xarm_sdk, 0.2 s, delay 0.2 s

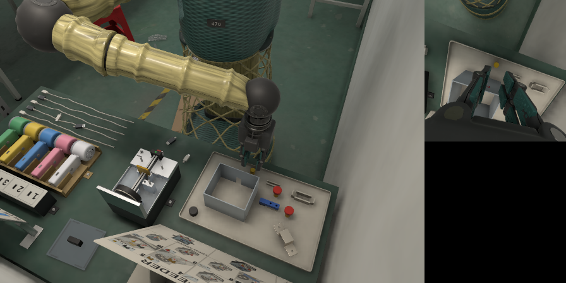R 650 169 103, 0 0 -100, 21 98 0, 28. Base. Camera 1140 167 815, -59 -13 -79, -17 98 -4
arm.set_servo_cartesian([649.5, 168.7, 102.9, 179.9, 0.0, 168.1])
arm.set_gripper_position(216)
base.move(0.0, 0.0, 0.0)

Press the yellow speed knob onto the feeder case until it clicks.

arm.set_servo_cartesian([650.1, 168.3, 89.1, 179.9, 0.0, 168.0])
base.move(0.1, 0.0, 0.0)
